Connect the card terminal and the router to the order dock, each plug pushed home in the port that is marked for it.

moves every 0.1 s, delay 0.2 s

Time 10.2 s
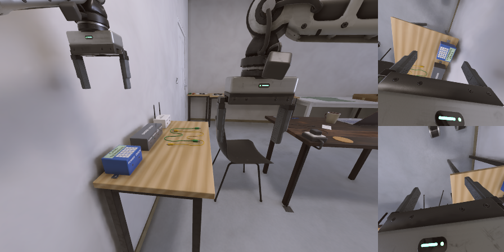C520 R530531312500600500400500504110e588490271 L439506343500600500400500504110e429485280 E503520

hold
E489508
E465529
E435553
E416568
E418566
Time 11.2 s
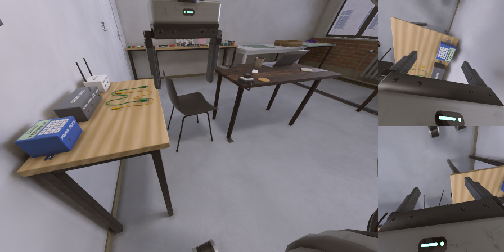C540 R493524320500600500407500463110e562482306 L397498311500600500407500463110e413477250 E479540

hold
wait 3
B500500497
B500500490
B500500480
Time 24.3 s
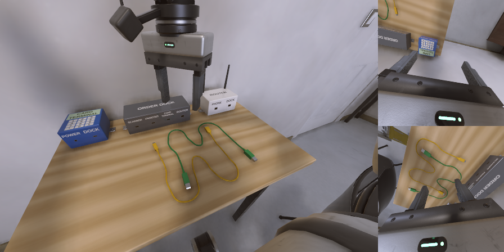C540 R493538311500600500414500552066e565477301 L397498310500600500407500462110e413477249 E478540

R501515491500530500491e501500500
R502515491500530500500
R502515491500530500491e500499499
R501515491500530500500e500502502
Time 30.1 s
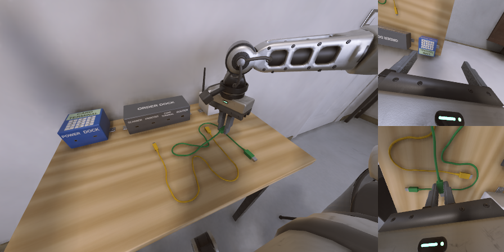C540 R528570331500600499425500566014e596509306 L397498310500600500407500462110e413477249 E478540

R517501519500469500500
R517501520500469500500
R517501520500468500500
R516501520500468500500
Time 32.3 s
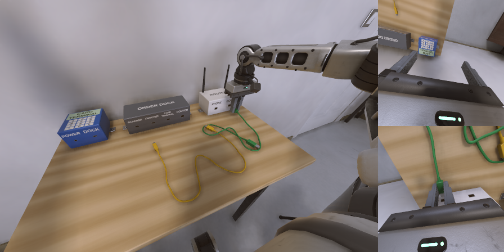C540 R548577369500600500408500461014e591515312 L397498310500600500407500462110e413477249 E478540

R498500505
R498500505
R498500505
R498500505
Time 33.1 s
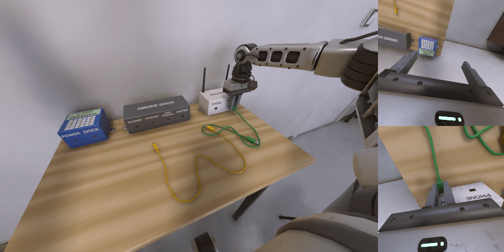C540 R546577373500600499408500461014e587515314 L397498310500600500407500462110e413477249 E478540

R497500507
R496500508
R496500510
R496500510
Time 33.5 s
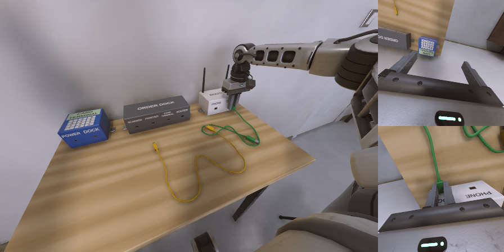C540 R546577374501600498408500462014e585515316 L397498310500600500407500462110e413477249 E478540

R496500509
hold
hold
R498500504
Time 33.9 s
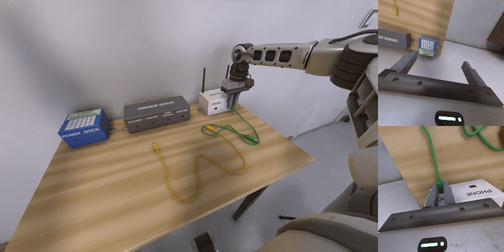C540 R545577375501600497408500462014e584515317 L397498310500600500407500462110e413477249 E478540

R500500499
R500500498
R500500498
hold
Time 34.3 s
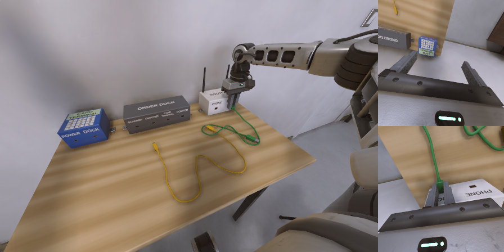C540 R546577374500600500408500462014e586515315 L397498310500600500407500462110e413477249 E478540

hold
R500500500500500500500
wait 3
R501500499500500500515 L510510501500499500486
R501497498 L522520502500499500472e486500486
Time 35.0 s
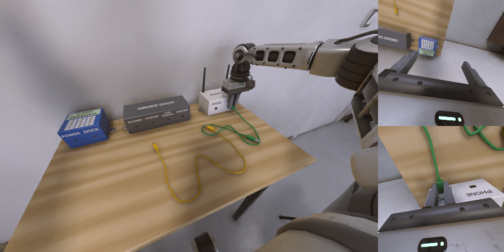C540 R546577375500600500408500462014e586515315 L397498310500600500407500462110e413477249 E478540

R502486494 L531528503500498500500e481504487
R503474487 L537535505500497500487
R506468474 L541538504
R507468464 L541537504500498500486e493506501
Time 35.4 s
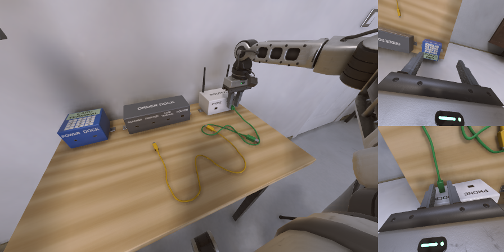C540 R547569370500600500408500462029e589513313 L412512312500600500409500459069e407478244 E478540

R506476463 L540537504500497499500
R504485469499500500500 L540538505500497499486
R503493482 L540538505500497500500
R502498494 L541538505500498500486e504511517
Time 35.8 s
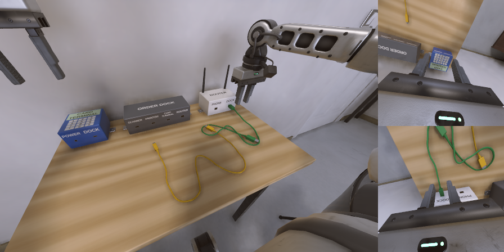C540 R549560357500600501408500462029e599512304 L427527314500600500410500456041e406480246 E478540

L540538505500498499500e506511519
L540538505500497499500
L540538505500497500500
L540538505500498500500
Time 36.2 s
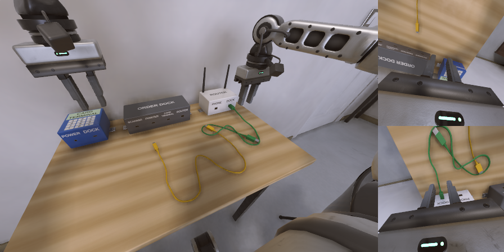C540 R550559355500600500408500462029e600513304 L446544316500600500412500452027e410484254 E478540

L540538505501498499500e523508521
L539538504501497499500
L533539503
L526539503500499500500
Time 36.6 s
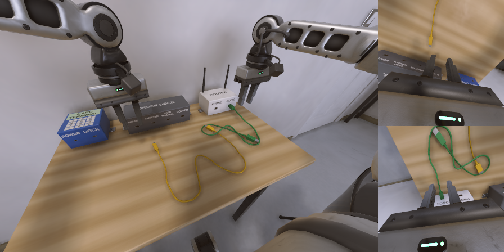C540 R550559355500600500408500462029e600513304 L463561319500600500414500449027e420487264 E478540

L515534502500499500500
L505525501e506508508
L500514500
hold
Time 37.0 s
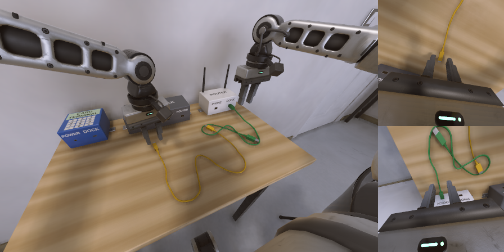C540 R550559355500600500408500462029e600513304 L471577319500600500415500447027e425493271 E478540

hold
hold
hold
L500500500
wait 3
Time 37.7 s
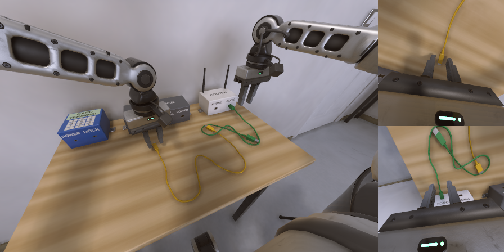C540 R550559355500600500408500462029e600513304 L471577319500600500415500448027e425494271 E478540

hold
R499500500
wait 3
L498507501500502500500
L497513502500503500500
R500500501 L497513502
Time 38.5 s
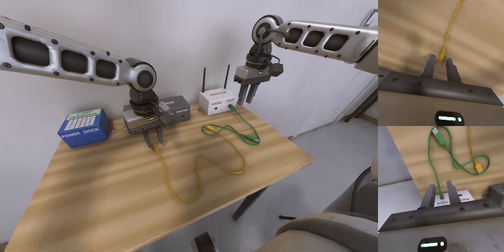C540 R550559355500600500408500462029e600513304 L471577320500600500415500448027e425494271 E478540

L499510501
L500507500
hold
hold
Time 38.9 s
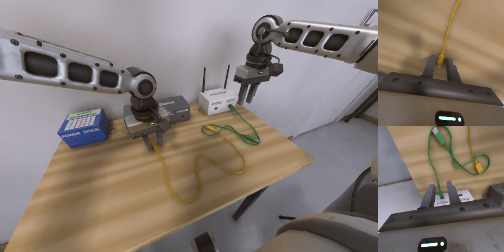C540 R550559355500600500408500462029e600513304 L470583320500600500413500450027e425497273 E478540

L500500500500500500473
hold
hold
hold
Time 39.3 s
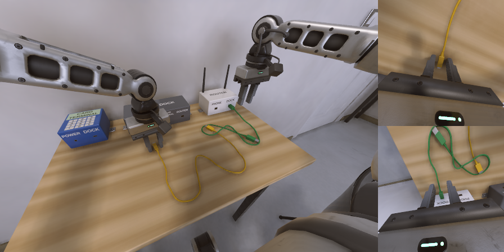C540 R550559355500600500408500462029e600513304 L470583320500600500413500450011e425497273 E478540

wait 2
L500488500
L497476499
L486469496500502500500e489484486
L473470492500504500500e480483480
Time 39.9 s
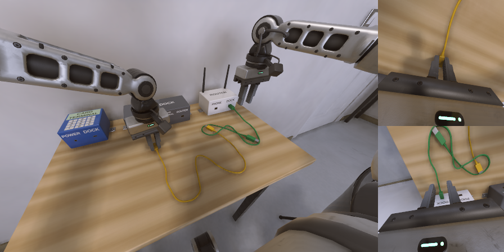C540 R550559355500600500408500462029e600513304 L469580320500600500413500450012e424495271 E478540

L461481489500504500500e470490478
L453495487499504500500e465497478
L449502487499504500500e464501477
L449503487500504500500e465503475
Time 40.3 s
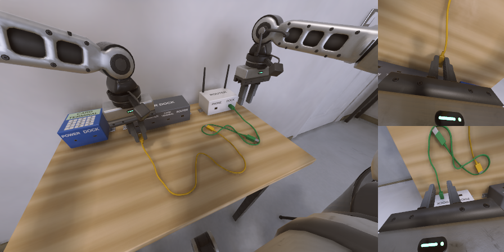C540 R550559355500600500408500462029e600513304 L453570315500600500411500455011e411490261 E478540

L449504488500504501500e464511475
L451506491500504501500e466517478
L461511502
L473514514
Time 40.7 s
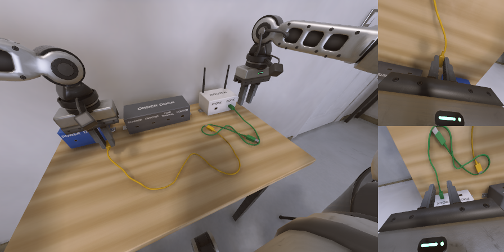C540 R550559355500600500408500462029e600513304 L431571310500600500408500461011e396495251 E478540

L483512519
L491506516500501500500
L497501510
L499500504
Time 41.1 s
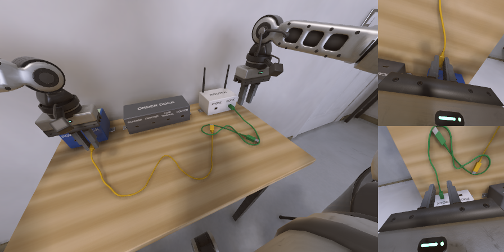C540 R550559355500600500408500462029e600513304 L422576316500600500408500461011e394500253 E478540

hold
hold
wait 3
L499500501
L498500502
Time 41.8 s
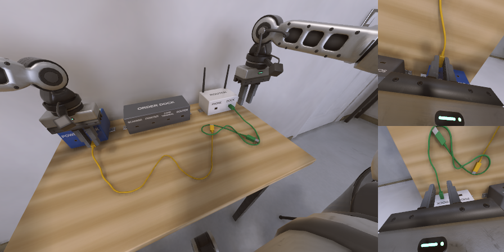C540 R550559355500600500408500462029e600513304 L422576318500600500407500462011e394500254 E478540

L498500503
L498500504
L498500504
L499500505
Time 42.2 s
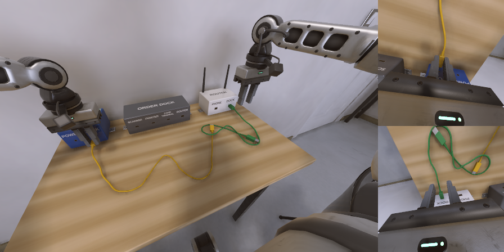C540 R550559355500600500408500462029e600513304 L421576319500600500407500462011e395501254 E478540

L499500505
L498500505
L498500505
L498499505
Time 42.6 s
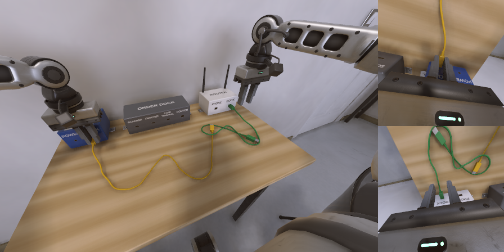C540 R550559355500600500408500462029e600513304 L420576321500600500407500462011e395502256 E478540

L497499506
L497500507
L496500509
L496500510
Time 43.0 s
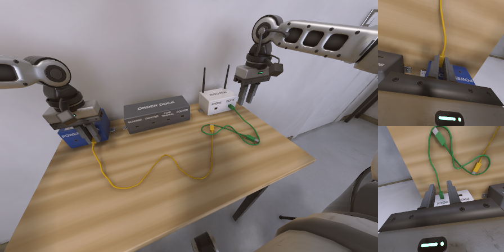C540 R550559355500600500408500462029e599513304 L420576322501600498407500462011e396503257 E478540

L496500510
hold
L497500508
hold
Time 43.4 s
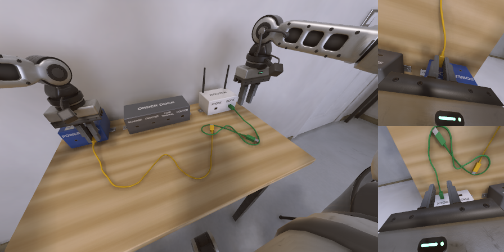C540 R550559355500600500408500462029e599513304 L419576323501600497407500462011e396503258 E478540

hold
L499500503
L500500499e499494495
L501500499
L500500499
R499500500
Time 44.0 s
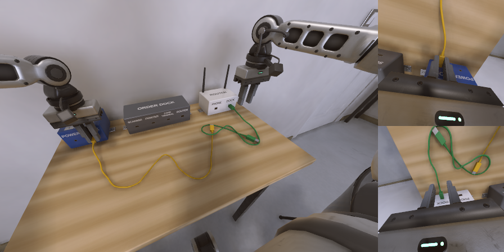C540 R550559355500600500408500462029e600512304 L419576322500600500407500462011e396502256 E478540

hold
R497501499500501500500 L500499499500499500515
R486504494500506500500
R473507489500512500503e491492506 L500497498
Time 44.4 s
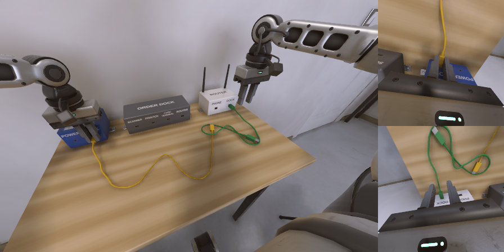C540 R548560355500600500407500463029e599512304 L419576322500600500408500462026e396502256 E478540

R460511484500518500500 L502487495
R451515481500523500500 L505475490
R453522481500524500500 L513469479
R460526484500522500500 L520469469
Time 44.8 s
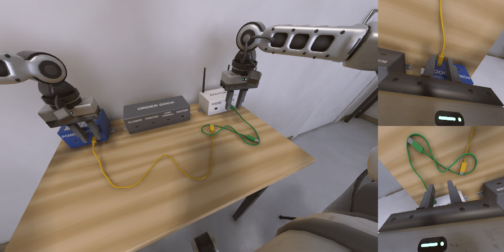C540 R533565349500600500401500487032e593509309 L421571320500600500408500461026e395499254 E478540

R476527490500515501500e484499510 L521476468e498481479
R491524497500508501500 L517485474e500485484
R498515500 L510493485
L503498495
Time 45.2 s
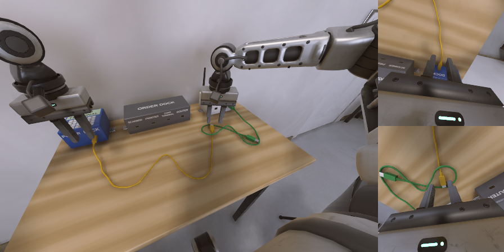C540 R521576344500600500401500511032e585509313 L429560307500600501408500461026e394491245 E478540

R500501500500500500500
hold
hold
R499506500500498500500
R498512500500497500500
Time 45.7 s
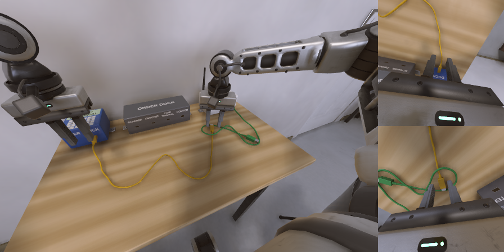C540 R521577344500600500401500511032e585509314 L430559306500600500408500461026e394490244 E478540

R498513500
R499511500
R500507500
hold
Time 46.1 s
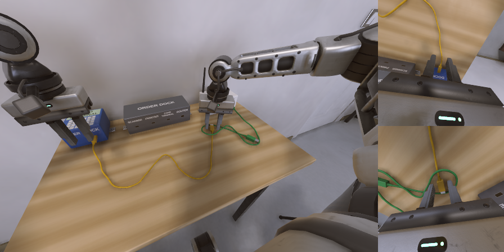C540 R520582344500600500400500509032e584511315 L430559306500600500408500461026e394490244 E478540

hold
hold
R500500500500500500468
hold
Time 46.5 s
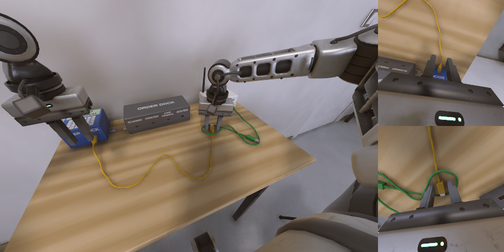C540 R520583344500600500400500509032e584512315 L430559306500600500408500461026e394490244 E478540

hold
hold
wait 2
R500487500500499500500
R497474499500497500500
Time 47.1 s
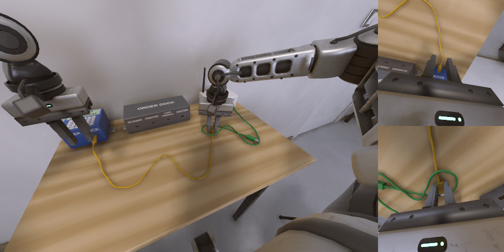C540 R520583344500600500400500509015e584512315 L430559306500600500408500461026e394490244 E478540

R483469495500491500500
R467471491500485500500
R455483487500482500500e465485510
R449497484500482500500e458489512
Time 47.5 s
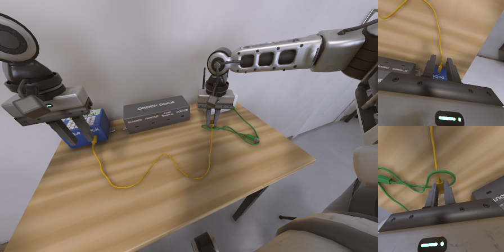C540 R513571342500600500400500495015e579507316 L430559306500600500408500461026e394490244 E478540

R447504485500482500500e454496513
R448507488500482501500e454500511
R456512499500487501500
R468515511500493500500
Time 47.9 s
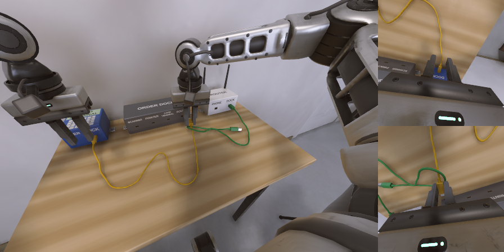C540 R490571335500600500405500468015e559504321 L430559306500600500408500461026e394490244 E478540

R481512518500497501500
R490506518
R496502511
R499501504
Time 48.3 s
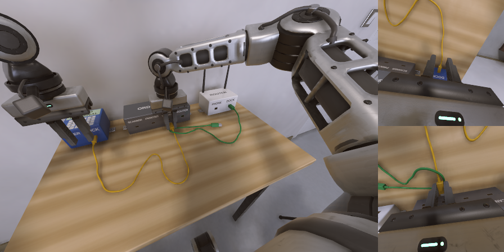C540 R480576341500600499408500462015e549508323 L430559306500600500408500461026e394490244 E478540

R500500501
hold
hold
hold
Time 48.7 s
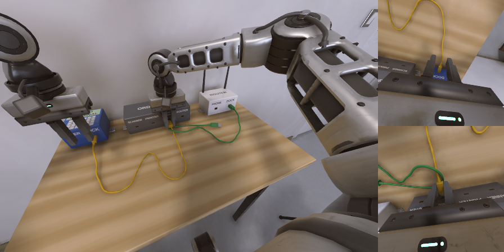C540 R480577342500600500408500462015e548509323 L430559306500600500408500461026e394490244 E478540

hold
R500500501
R501500503
R500500504
R499500505
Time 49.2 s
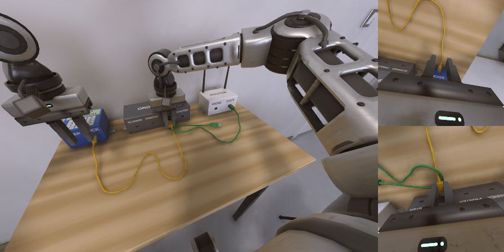C540 R480577343500600500408500462015e548509323 L430559306500600500408500461026e394490244 E478540

R498500505
R498500505
R498500505
R497500507
